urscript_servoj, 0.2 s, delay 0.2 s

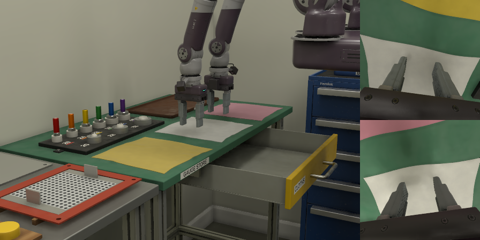R joints -12 75 -11 99 0 18 -77, 481 -98 889, 0 0 -100, -100 1 0, 50. L joints -12 59 23 77 0 22 -79, 479 101 885, -1 0 -100, 100 -1 -1, 50. Torso joints 856. Base. Camera -280 1433 1262, 50 -83 -23, -86 -51 -1
servoj([-0.2151, 1.3032, -0.1926, 1.7195, -0.0024, 0.3060, -1.3417]) # right
rq_move(120) # right
servoj([-0.2072, 1.0290, 0.3937, 1.3506, 0.0036, 0.3787, -1.3762]) # left
rq_move(119) # left
set_torso([0.856])
set_base([0.000, 0.000, 0.0000])

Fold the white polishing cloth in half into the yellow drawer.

servoj([-0.2158, 1.3678, -0.1774, 1.6652, 0.0083, 0.2728, -1.3425]) # right
servoj([-0.2033, 1.1017, 0.3940, 1.2951, -0.0126, 0.3566, -1.3740]) # left
set_base([0.000, 0.000, -0.0001])
